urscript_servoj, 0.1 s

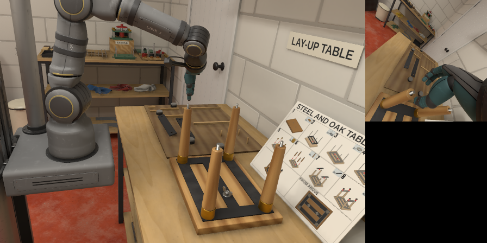R joints 18 1 5 108 41 68 -97, 428 27 288, 4 1 -100, 37 93 3, 39, tips 13 13 105, 20 65 105, 6 65 105. Torso joints 582. Base. Camera 125 -794 571, 30 86 -40, 95 -29 9
servoj([0.3139, 0.0181, 0.0823, 1.8911, 0.7189, 1.1925, -1.6971])
rq_move(131)
set_thumb([0.013, 0.013, 0.105])
set_index([0.020, 0.065, 0.105])
set_middle([0.006, 0.065, 0.105])
set_torso([0.582])
set_base([0.000, 0.000, 0.0000])

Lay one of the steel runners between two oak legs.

servoj([0.2981, 0.0531, 0.0950, 1.8054, 0.6693, 1.2372, -1.6517])
rq_move(185)
set_thumb([0.013, 0.024, 0.105])
set_index([0.020, 0.054, 0.105])
set_middle([0.006, 0.054, 0.105])
set_base([0.000, 0.000, 0.0001])
